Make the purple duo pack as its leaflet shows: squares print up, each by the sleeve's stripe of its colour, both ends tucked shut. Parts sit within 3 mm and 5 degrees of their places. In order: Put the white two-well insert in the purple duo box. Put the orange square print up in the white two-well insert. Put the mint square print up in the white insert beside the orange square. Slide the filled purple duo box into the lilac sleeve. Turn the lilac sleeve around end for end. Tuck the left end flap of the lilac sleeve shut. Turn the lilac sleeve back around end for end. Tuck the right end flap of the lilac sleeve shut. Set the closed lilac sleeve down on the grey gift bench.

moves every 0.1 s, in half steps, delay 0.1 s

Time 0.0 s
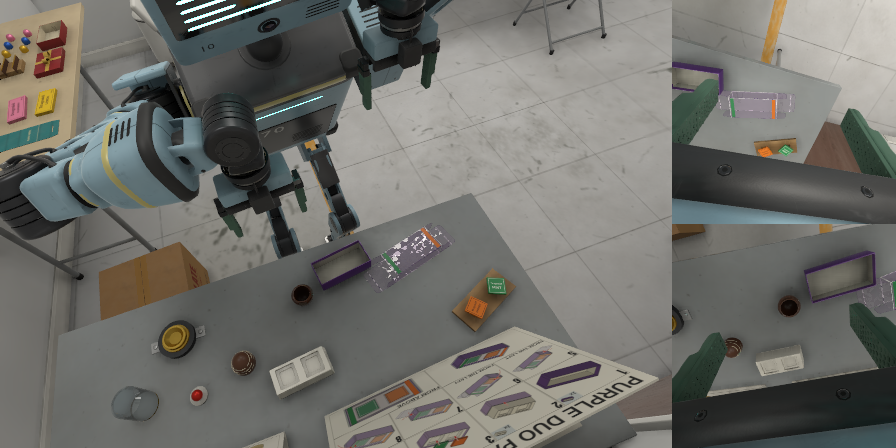C558 R458635339501600500592499538110e383596328 L517618392500600501592499538110e571572446

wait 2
L504500499500498500500
L509498499498496499500
L513496500498492499500
L519496500498490499500e502500520
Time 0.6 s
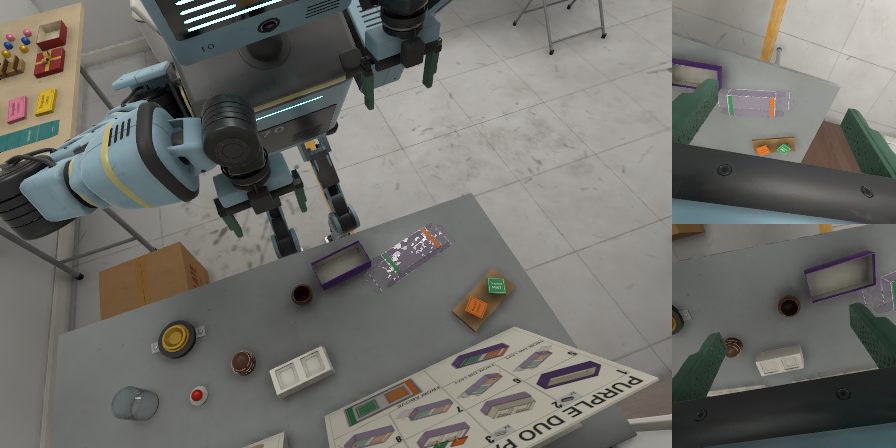C558 R458635339501600500592499538110e383596328 L519617391501600500591499540110e571572446

L525494500496488499500e502500526
L529492502494484500500e503502528
L534492501494480500500e504504533
L540492501494478500500e505506535
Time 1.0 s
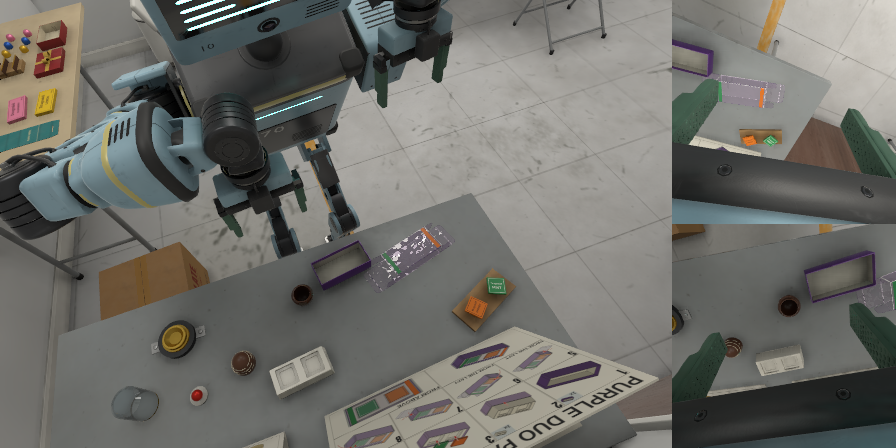C558 R458635339501600500592499538110e383595327 L524616392501600497586501550110e572573452

L545492505494478500500e506510538
L548492508493476502500e507514542
L552492509493474502500e506516544
L556492511492470504500e505518546
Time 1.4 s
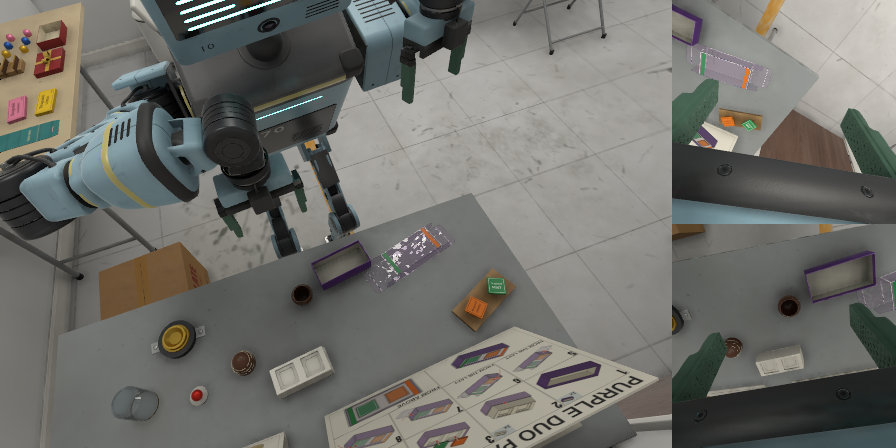C558 R458635339501600500592499538110e383596327 L535614393501600492576504565110e574575460

L559494514492470506500e507522549
L560498516492470506500e509528548
L559500518494470506500e510532546
L559504520493468508500e510538544
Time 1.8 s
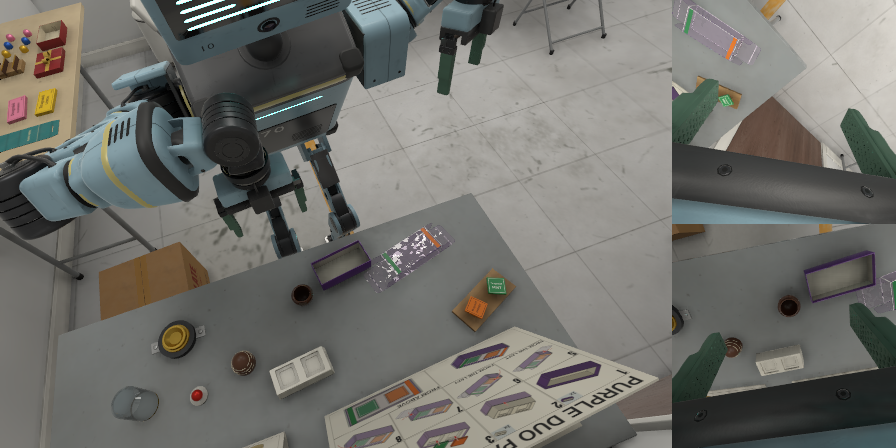C558 R458635339501600500592499538110e383595328 L547613396499599486559512580110e575581471

L559508520492470510500e510542544
L559514520494470513500e512546540
L555520519494470513500e514550534
L551524518495474513500e514552528
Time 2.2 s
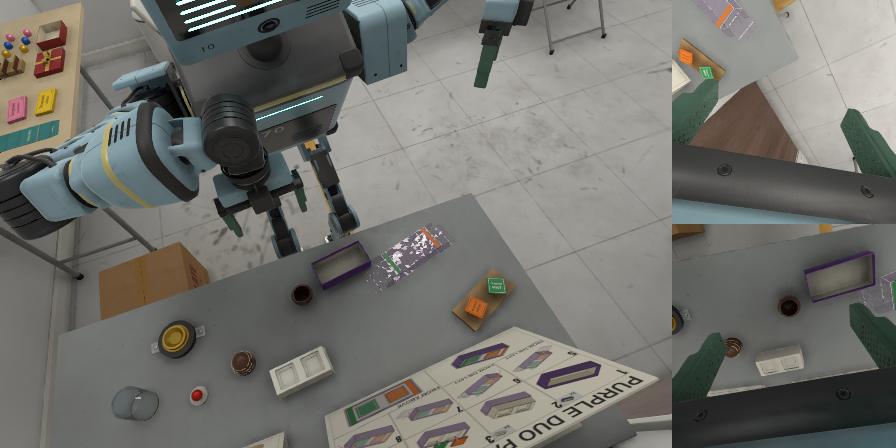C558 R458635339501600500592499538110e383596327 L560616401494598480537521591110e578590480

L546528514497476516500e514554522
L541534510497476516500e516560516
L537536504499478516500e516558508
L530540498499482516500e516558503
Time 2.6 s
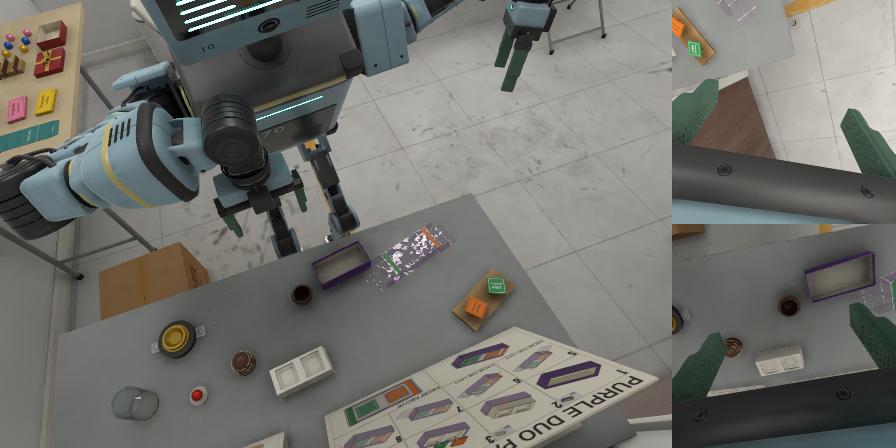C558 R458635339501600500592499538110e383596327 L570622403487596475516527595110e581603486

L523542493501484515500e517558493
L517542487503486516500e517554487
L511544480504490514500e517546476
L505542474504492512500e519546470
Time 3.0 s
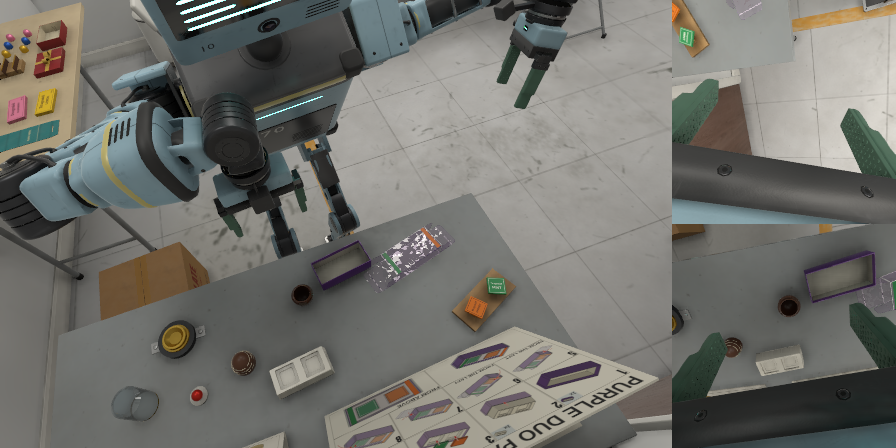C558 R458635339501600500592499538110e383596328 L575631401477594473501528596110e585616484

L500540470505494510500
L496536467506496508500e516540459
Re499496502 L491534465508498507500e514530454
L486530461509498503500e515520450
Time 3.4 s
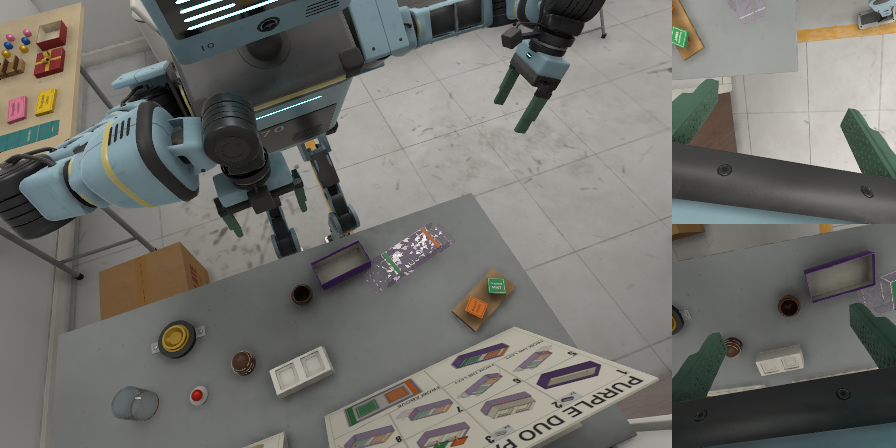C558 R458635339501600500592499538110e383595328 L575640394471593476496524597110e589625476

L481526456508500501500e515514444
L481522457509500499500e511510444
L483520463510500497500e508506446
L481516464510502495500e507498449
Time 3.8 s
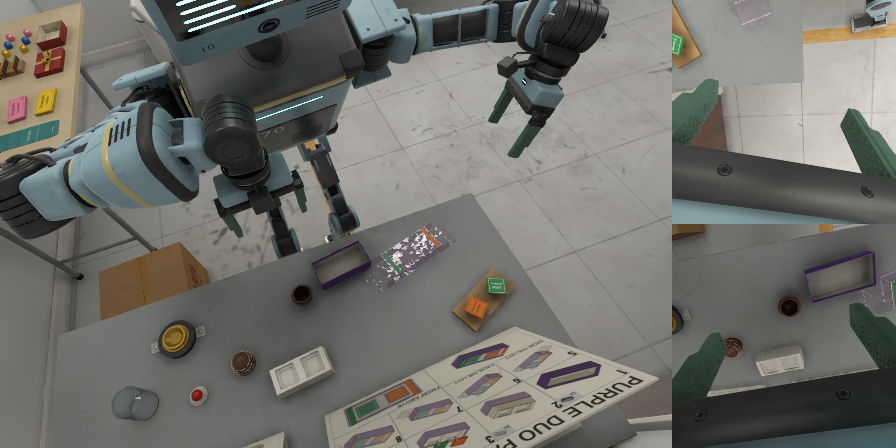C558 R458635339501600500592499538110e383595328 L571646386471594483495516599110e592629465

L483512464509502492500e504490451
L484508467508500490500e502486456
L485506470508500490500e500482456
L486506472508500488500e500482458
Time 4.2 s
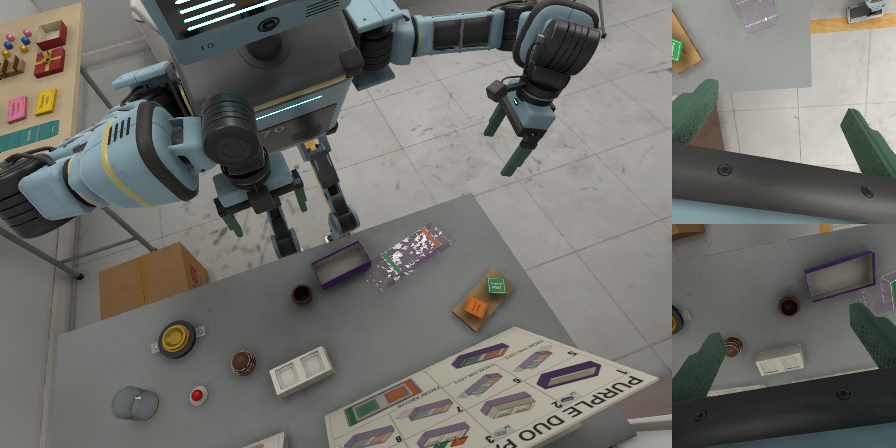C558 R458635339501600500592499538110e383595328 L567648378477597490497510599110e592627454

L488504475506500487500e498482461
L491500478506500487500e498480468
L492498480506500487500e498478470
Re502500501 L493498483504500489500e496478473
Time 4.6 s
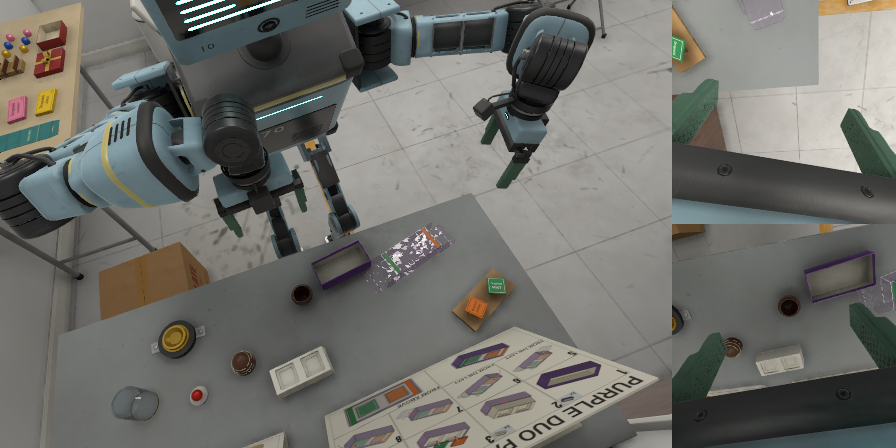C558 R458635339501600500592499538110e383595328 L565649373486599495497504600110e592623445

L496498486504498489500e494478475
L498498489504498489500e494480479
L498496489503498491500e495480484
L499496491503500492500e495484484
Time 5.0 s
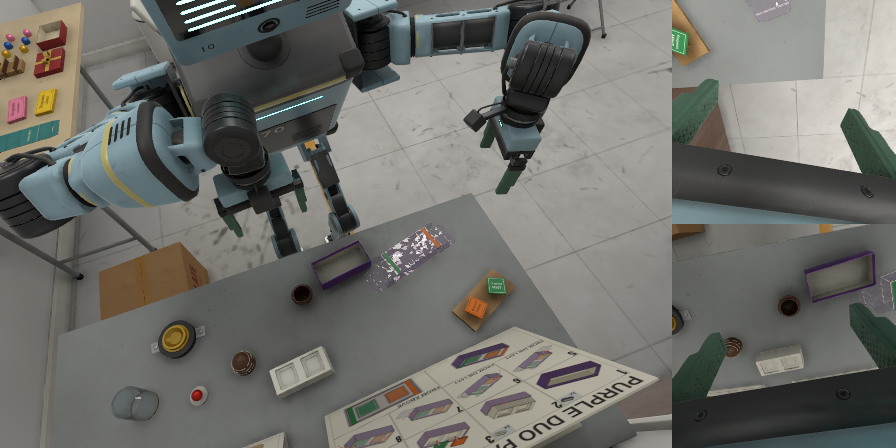C558 R458635339501600500592499538110e383595328 L564648370495600499497501600110e591618440

L500498494503500492500e497488490
L501500496
L501498498501498496500
hold
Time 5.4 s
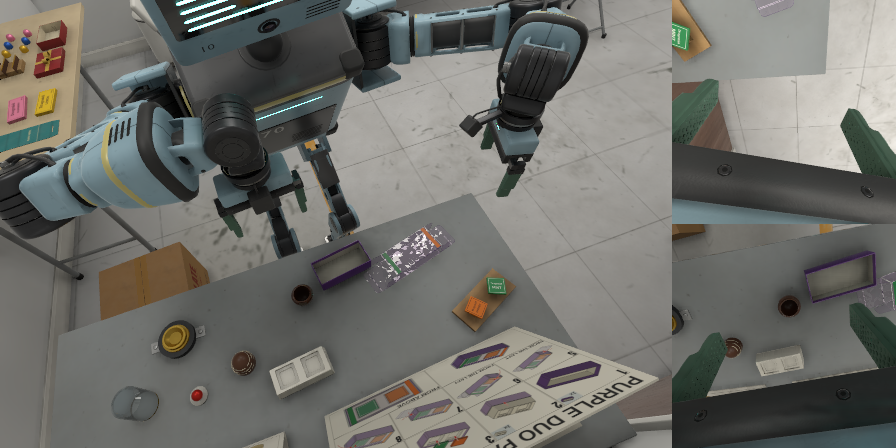C558 R458635339501600500592499538110e383595328 L564648368499600500496500600110e590616437

L498500499
hold
hold
R502512482500500500460 L497508478498510499460
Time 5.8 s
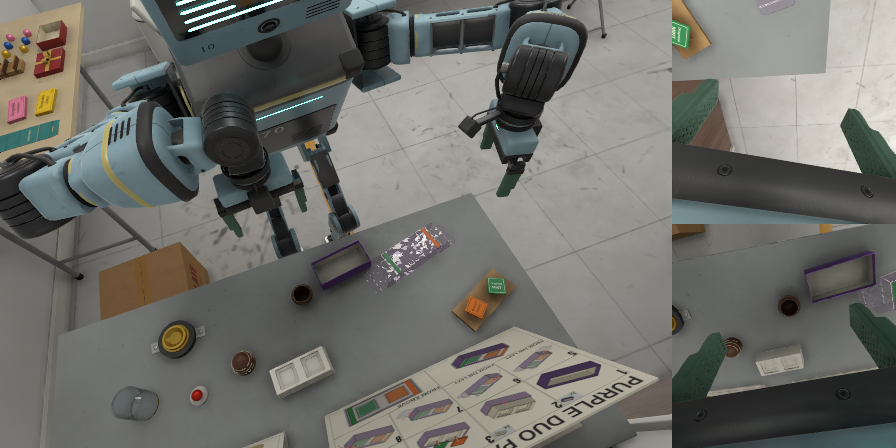C558 R458635339501600500592499538110e383595328 L564648368500600500496500600110e590615437

R504526459500500500460 L492518451498520499460
R506540434500500500460 L488530424500522500460
R508546420500498500460 L486534406500520500460
R510550417500498500460 L485538402500520500472e469502418
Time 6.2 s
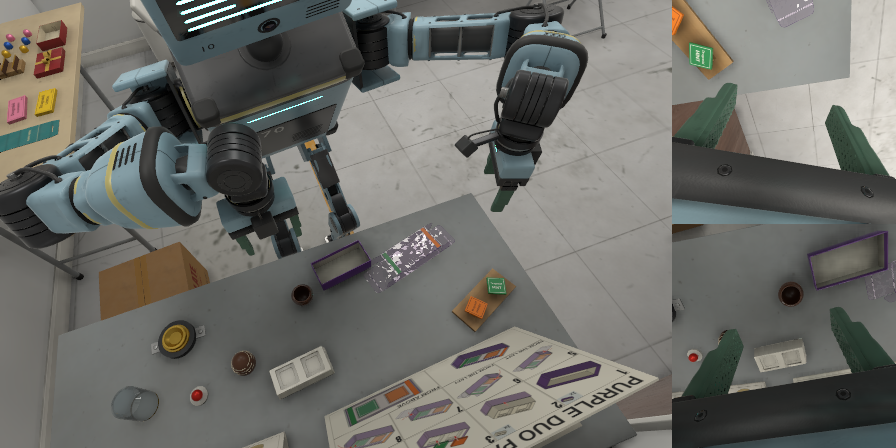C558 R459641328501600500592499538072e383599326 L562652356500600500509500600073e588616428

R509550418500500500460 L483536401500522500500
R509550418 L483536401498522499500
R510550417 L483538401498520499500
R510550417497498501500e523522493 L484542404498520499500
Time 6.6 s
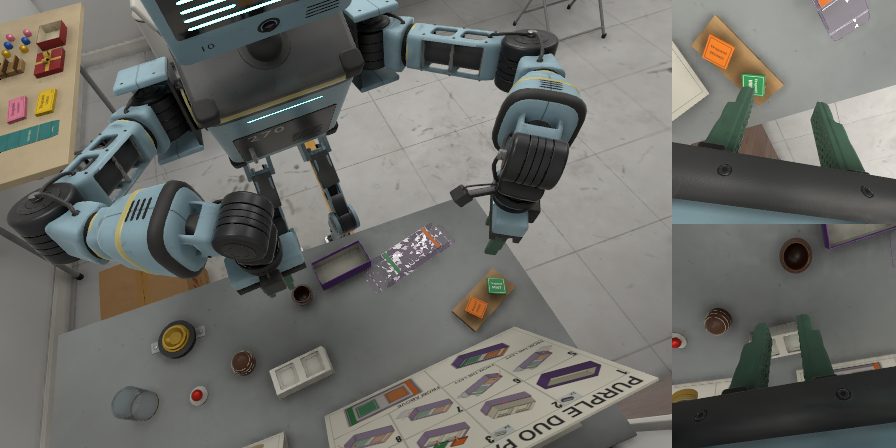C558 R462652310500600501592499539024e385607323 L559660334500600500525500597052e580618409

R510550417 L486548406498522499500
R508554420 L489564422498522499500
R509560425 L491578440498520499500
R507570437 L495572465498520499500
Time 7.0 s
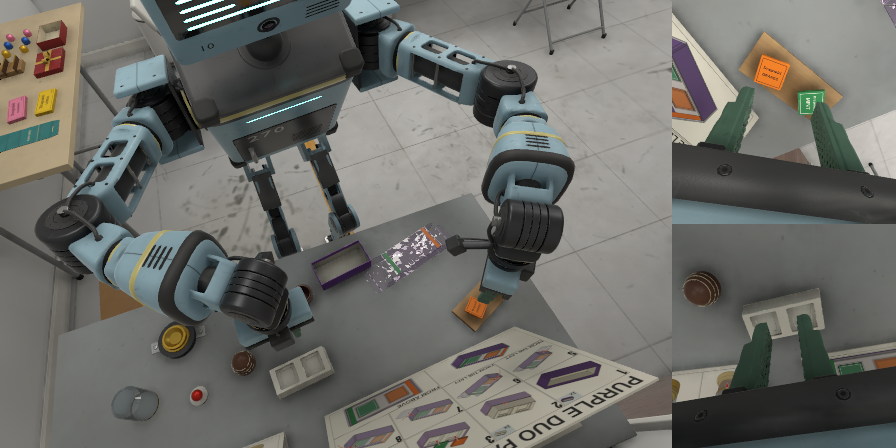C558 R463664292500600501592500539024e392613322 L556673316500600501540500592052e568622393

R507578454498498499500 L498556487498520499500
R503568473 L501530498498512499500
R501550490
R501528498 L500500500
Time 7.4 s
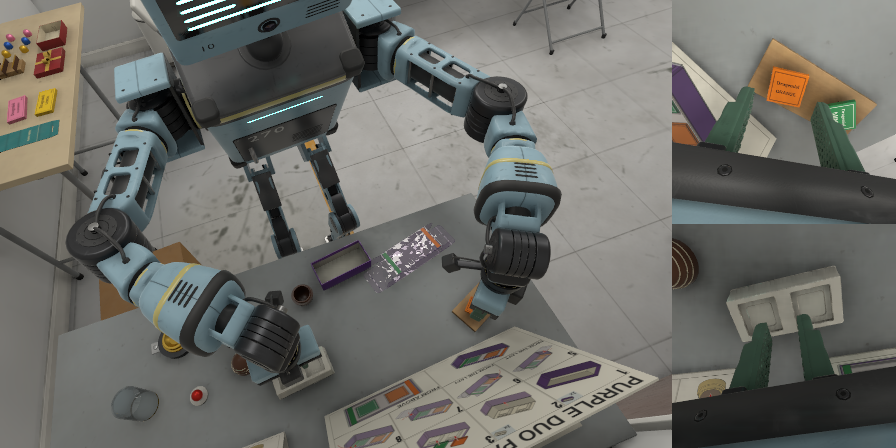C558 R465679283500600500592500540024e397622321 L555683312500600500550500586052e564628389

hold
hold
hold
hold
L502500501500494500500
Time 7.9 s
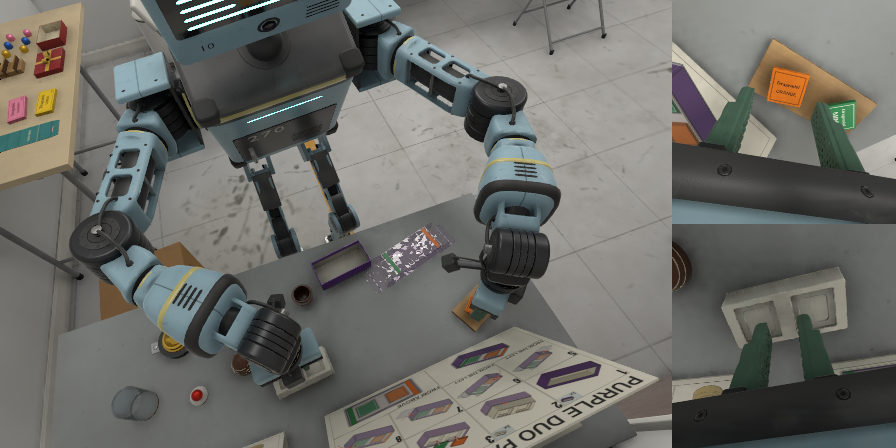C558 R465682283500600500592500540024e397624321 L555683312500600500550500586052e564628389

L502500501500474500500
L499498502500454500500
L499498502500444500500
L500498500500442500500
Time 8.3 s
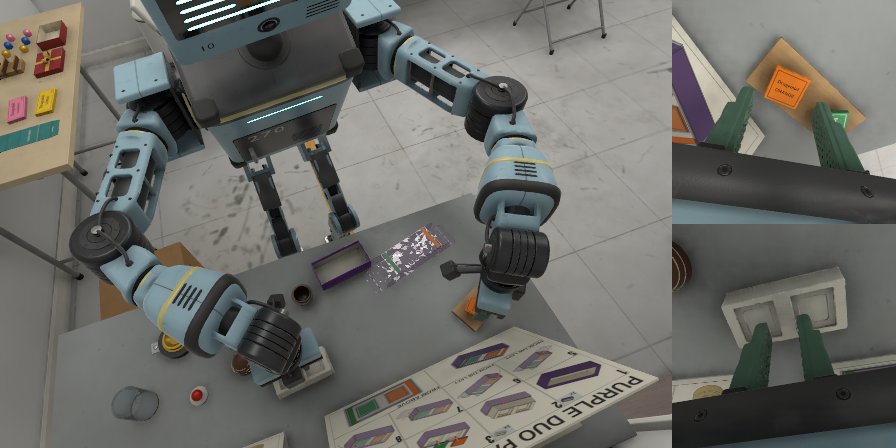C558 R465682283500600500592500540024e397624321 L555682313500600500528500596052e564628389

L500500500500442500500
L499500502499442502500
L499500502499442502500
L501498503502442501500
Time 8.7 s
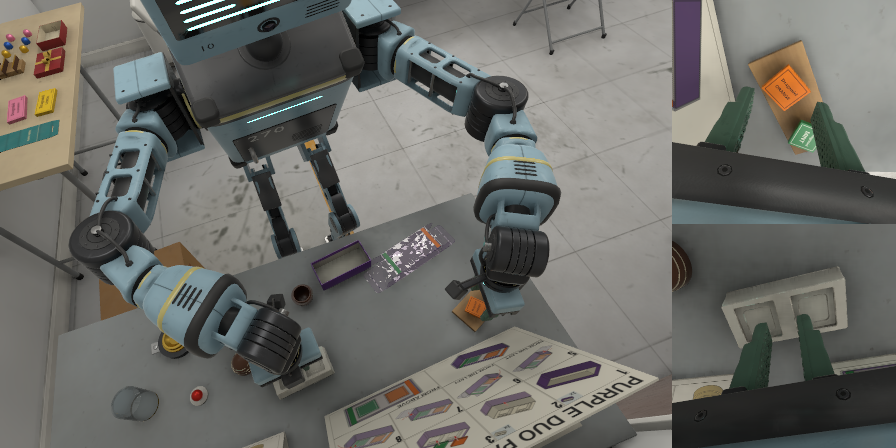C558 R465682283500600500592500540024e397624321 L555682313500600499483501599052e565628390

L499498502502442501500
L500498500500442500500
L500500500500442500500e501492503
L499500502500442500500
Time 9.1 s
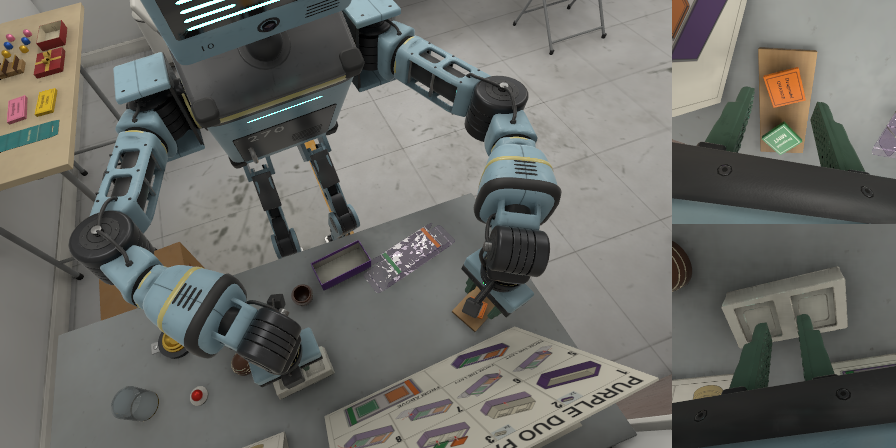C558 R465682283500600500592500540024e397624321 L555682313500600500442500582052e565628390

L499498502500442500500
L500498500500446500500
L500500500500468500500
L500500500500490500500
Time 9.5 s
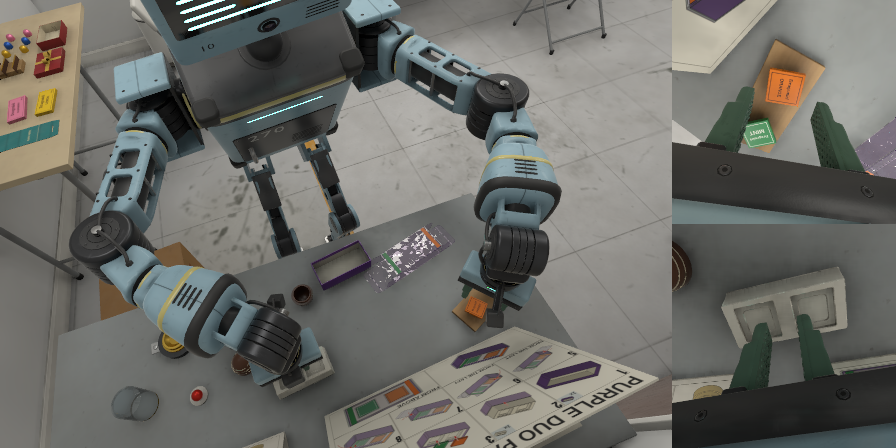C558 R465682283500600500592500540024e397624321 L555682313500600500415500552052e565627390

hold
L500500500500500500500
L500502500
R501506503 L500518500
R503512503 L499532502
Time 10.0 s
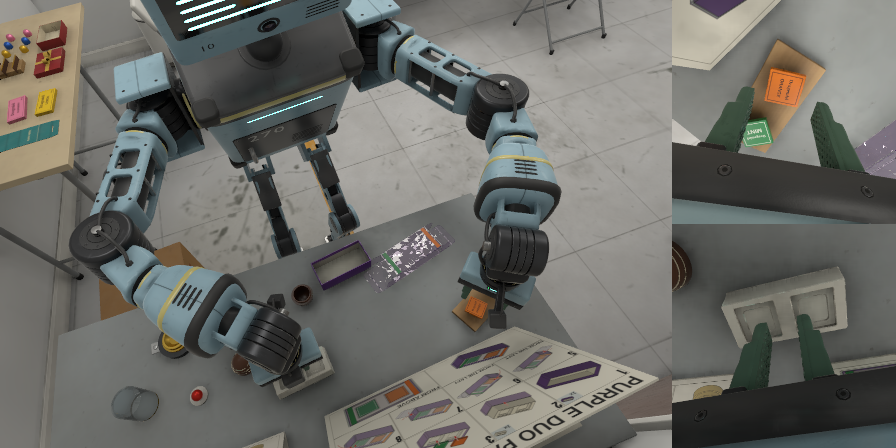C558 R465682283500600500592500540024e397624321 L555682313500600500414500550052e565627390

R501520503 L499536502
R499524502 L500530500
R499520502 L500520500
R500512500 L500512500
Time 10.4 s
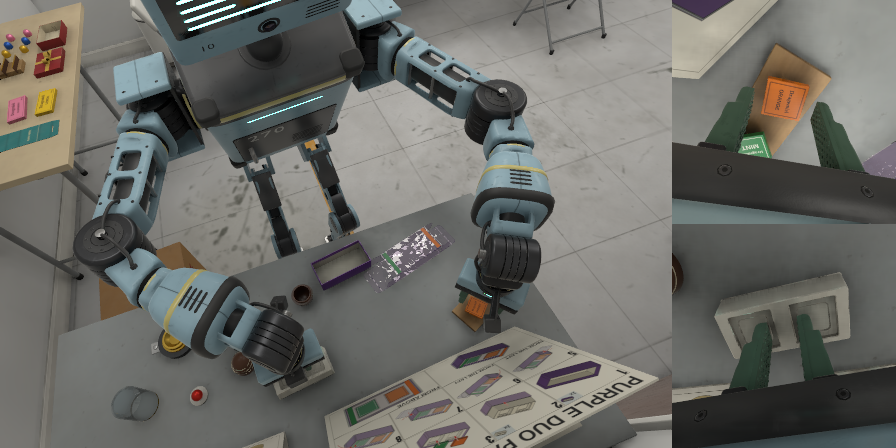C558 R465686284500600500592500540024e397626321 L555689314500600500414500550052e565631390

L500506500
R500502500
R500500500500500500488 L500500500500500500479
hold
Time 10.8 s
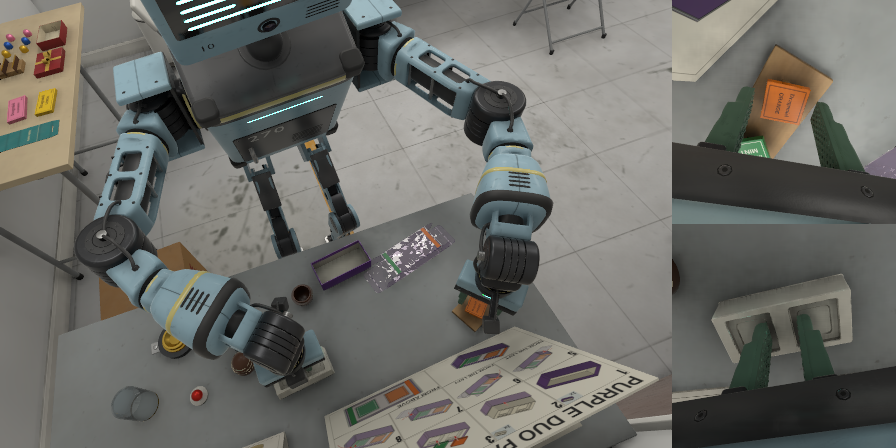C558 R465687284500600500592500540022e397626321 L555690314500600500414500550052e565631390

hold
hold
R500500500500500500497
hold
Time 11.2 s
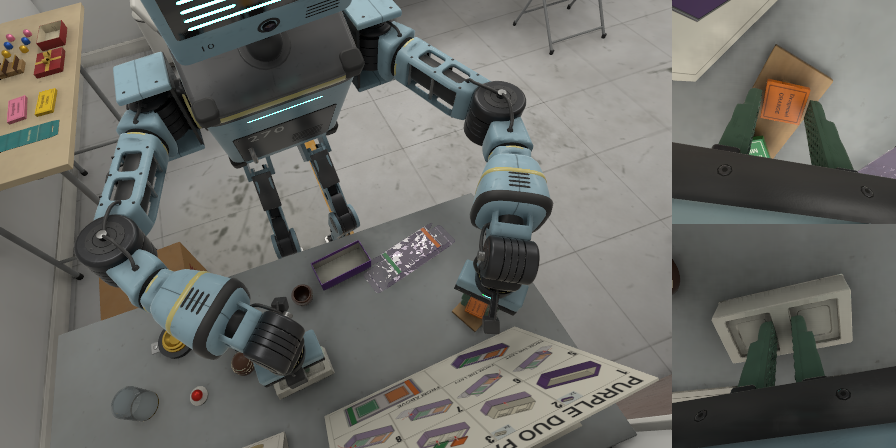C558 R465687284500600500592500540015e397626321 L555691314500600500414500550035e565631390

hold
hold
L500500500500500500495
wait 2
R500474500 L500476500500496500500
R502446501 L499448502500492500500
R504418506e501456503 L498420506500478500500
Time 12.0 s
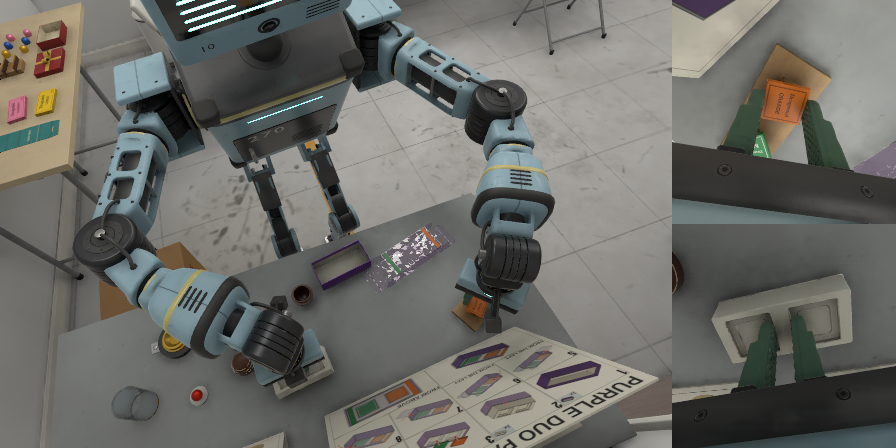C558 R465683284500600500592500540015e397625321 L555687314500600500413500549035e565631390

R507406517500498500500e501446504 L493408514500464500500
R517414544 L483414538500460500500
R526438572 L473436565502460501500
R534468592500498500500 L468464582501458503500
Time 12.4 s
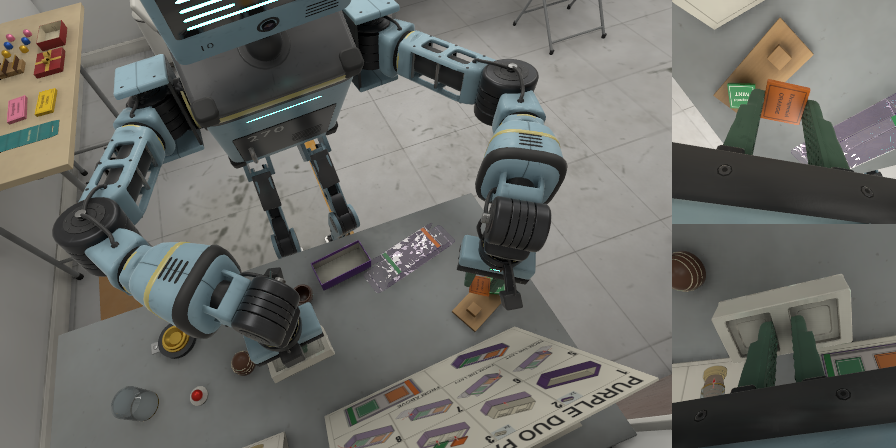C558 R468665291500600500591500541015e397615322 L552669320501600499403501525035e568622393

R538488600 L462486593501458503500
R539498602502498501500 L461498596502458501500
R539500602502498501500 L458500598502458501500
R539502602 L458500598502458501500e534496556
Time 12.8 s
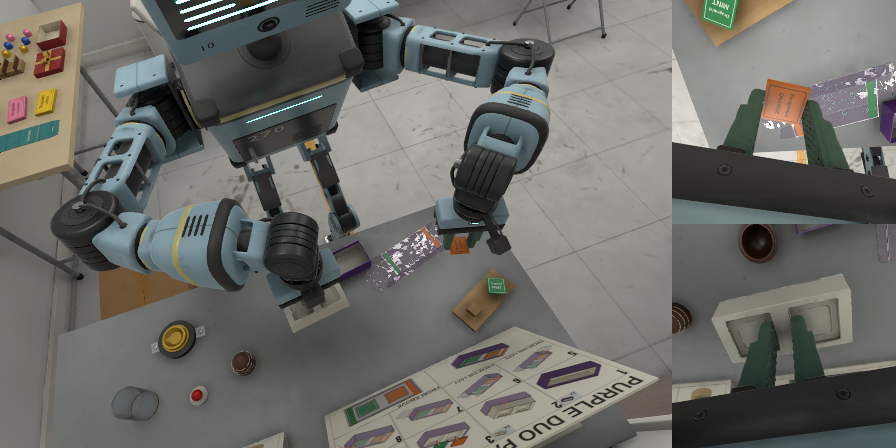C558 R476662313500600499591500542015e398612322 L544665340501600499400501493035e578620406

R540504600500498500500e536488506 L461502595502458501500e528492548
R537522595e542494508 L467502578501458503500e518498540
R530540584503496499500 L477502555501462503500e511498525
R518552553 L486502527502476501500
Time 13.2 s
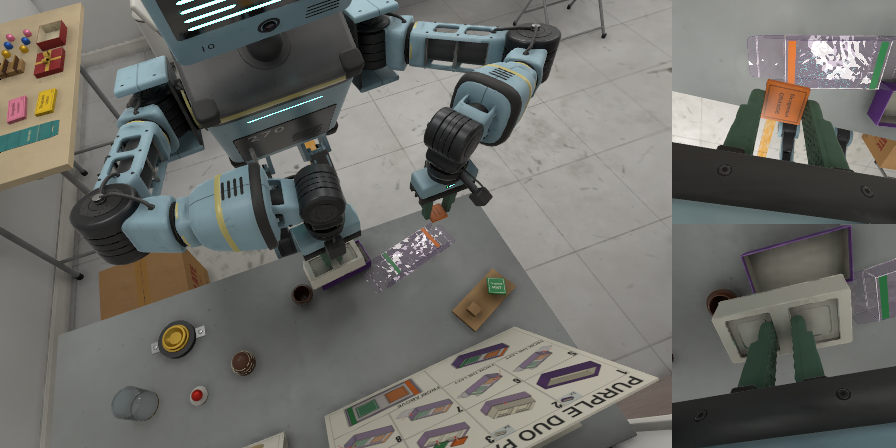C558 R484666334500600499590501544015e406610323 L536666358500600499408500462035e584619417

R507550522 L496500507
R502532505
R500508500500498500500
R500500500
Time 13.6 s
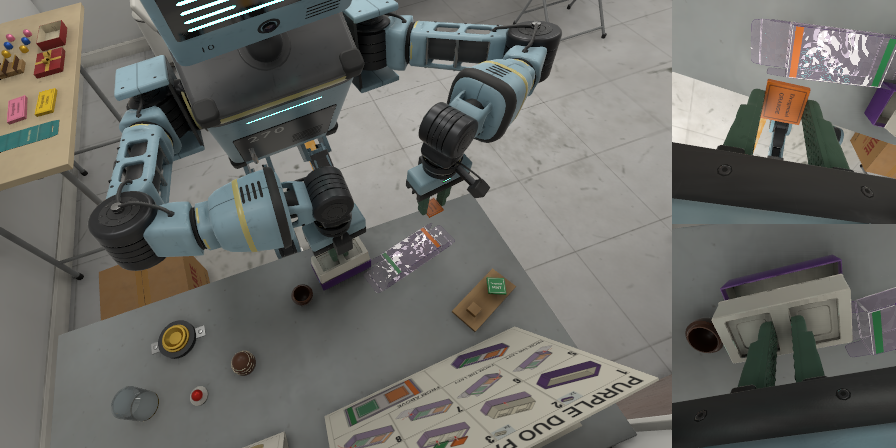C558 R486674339500600500589500545015e410615323 L535666360501600500411501455035e585619418

hold
R500502500
R498508506
R499514510
R499514508
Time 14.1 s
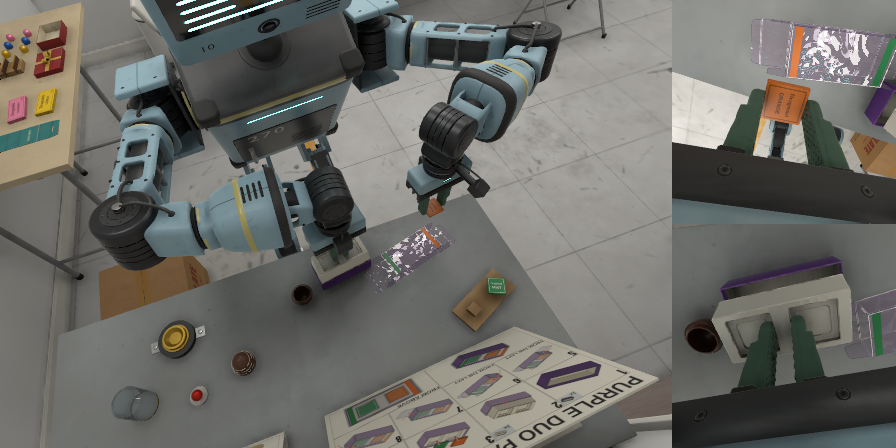C558 R486675340500600500589500545015e410615323 L535666360501600500410500455035e585619418

R501514503502500501500
R500518500
R500522500
R500526500
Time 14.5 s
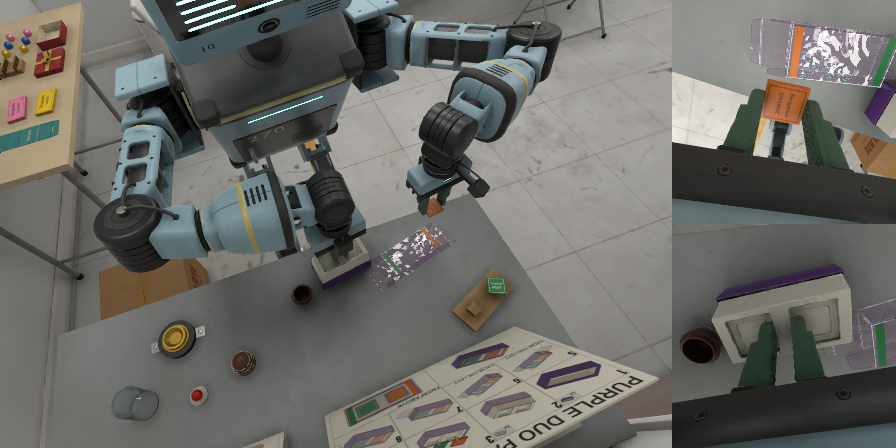C558 R486679341500600501589500545015e411618323 L535666361501600500410500455035e585619418

R500530500
R500530500
R499524502
R500514500
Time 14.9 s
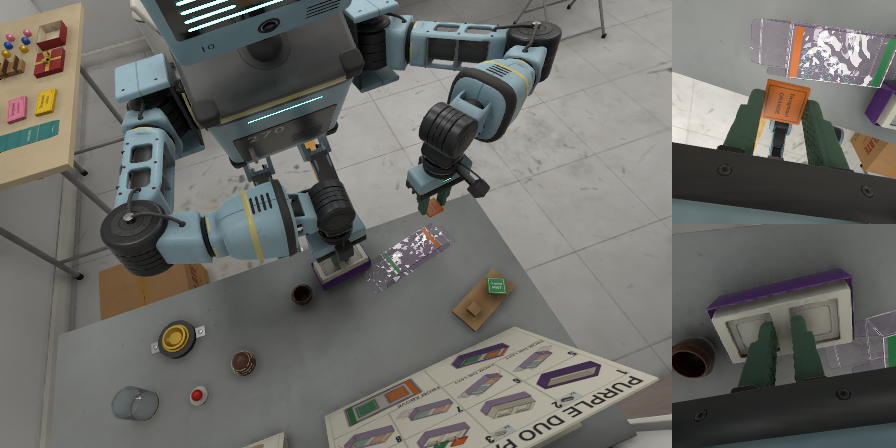C558 R486685341500600501589500545015e411621323 L535666361501600500410500455035e585619418

R500508500
R498504499500492500500
R496500499500484500500
R494500498500480500500
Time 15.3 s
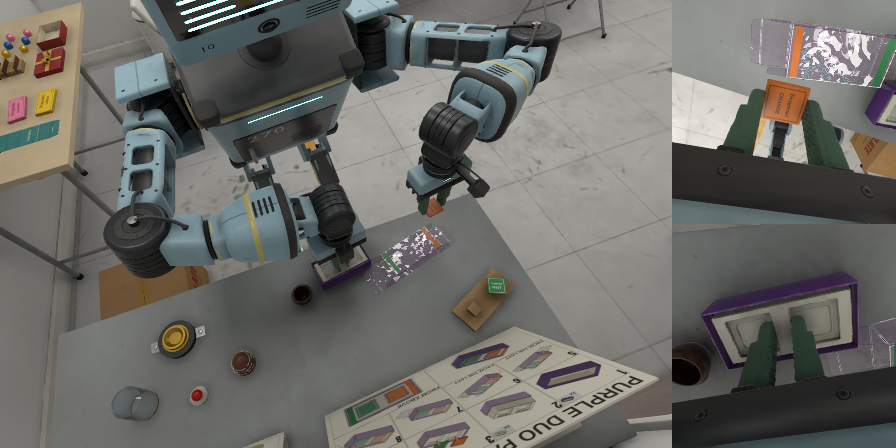C558 R485687341500600501588500547015e411622323 L535666361501600500410500455035e585619418

R493500496500480500500
R493500496500482500500
R496500499500482500500
hold
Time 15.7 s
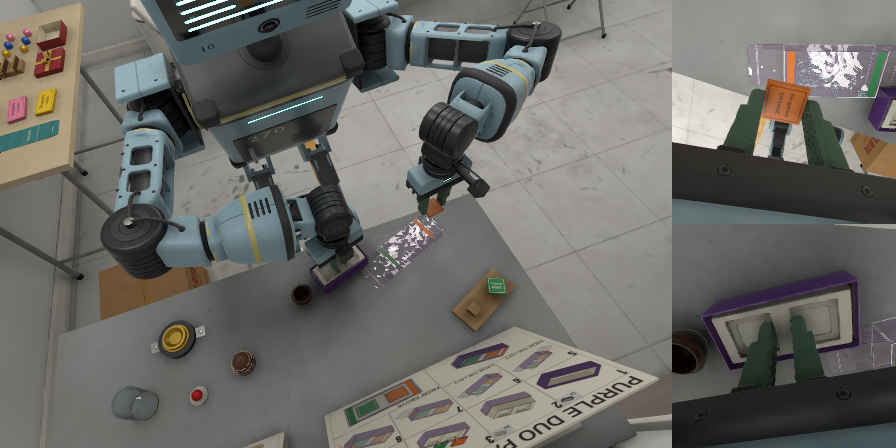C558 R484687340500600501580500560015e409622322 L535666361501600500410500455035e585619418

R500500500500496500509
hold
hold
hold
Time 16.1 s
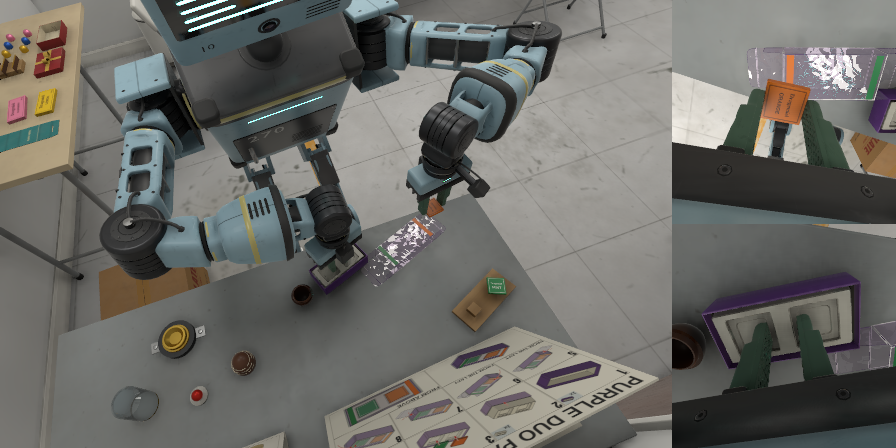C558 R484687340500600501577500564024e409623322 L535666361501600500410500455035e585619418

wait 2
R500478500
R498452499e495466502 L496500499
R491428497 L475500492500496500500
R480418491 L453500484500492500500
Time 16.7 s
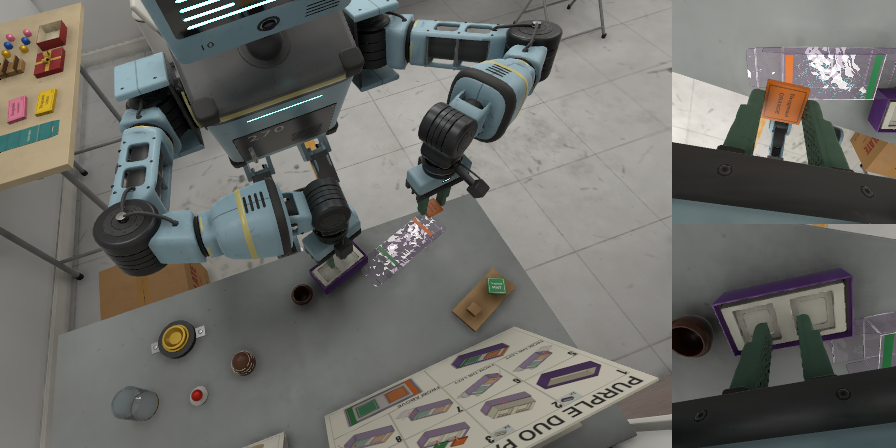C558 R484679340500600500577500564024e409619323 L534665360500600500411500455035e585619418

R456432481 L426502475500490500500
R432450470 L407500468500490500500
R416474467 L400500466500492500500
R412490466 L400500466499492502500
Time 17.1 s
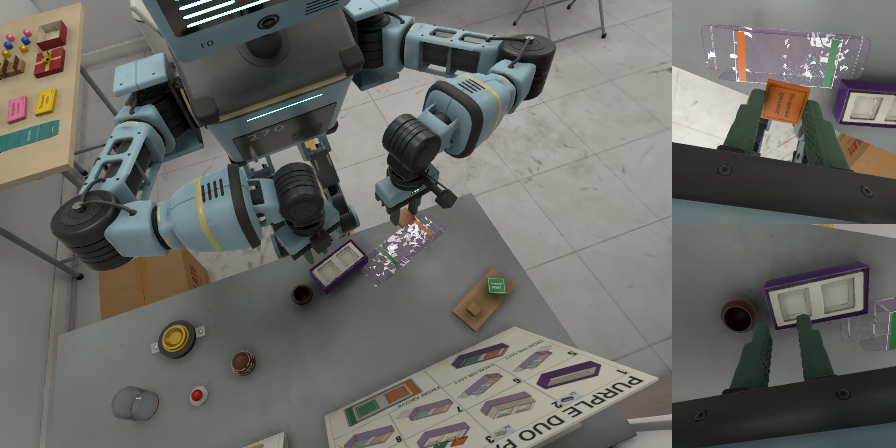C558 R472666335500600500577500564024e398612322 L517666354501600500414501449035e577618405

R412498466 L401504468499490502500
R411500463e408504511 L405512469500490500500e432494432
R411500463e409500518 L417536471500490500500
R410500465 L434558477500490500500
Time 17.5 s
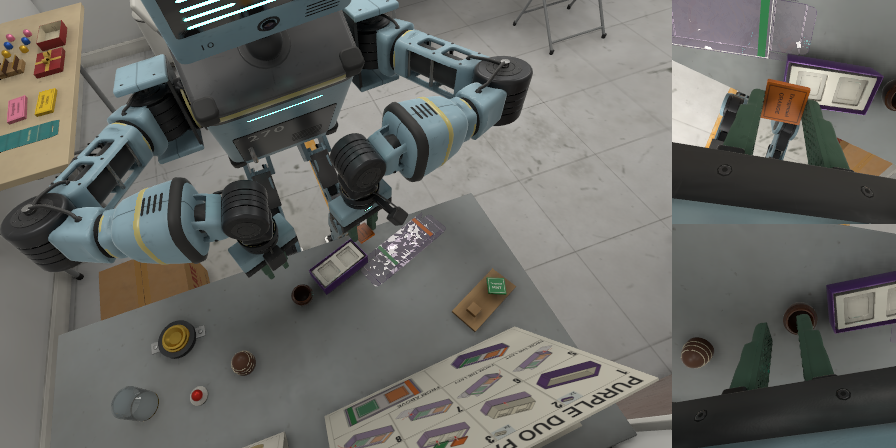C558 R452666327500600500577500564024e378613323 L496668347501600500418501443035e563617389

R410498465 L462562487499492502500
R414500466 L487554495499492502500
R431500472 L498530499
R452500479 L500508500
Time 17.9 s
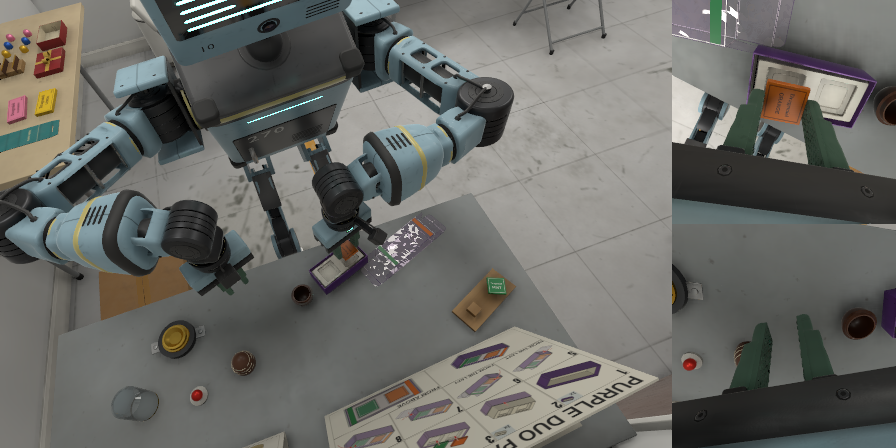C558 R433665319500600500577500564024e358615329 L489680345500600501422501437035e555623383

R474500489
hold
hold
hold
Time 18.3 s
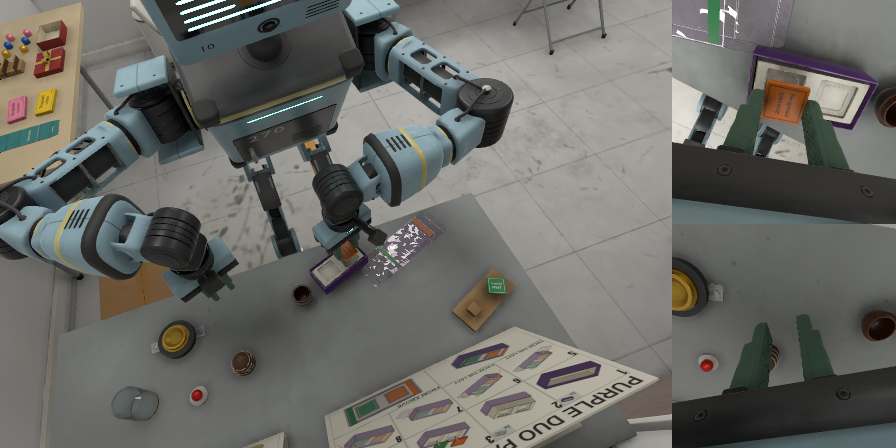C558 R428665317500600500577500564024e353617331 L489680345500600500422500437035e555623383

L499516502501498498500
L499530504
L499530502
L500520500
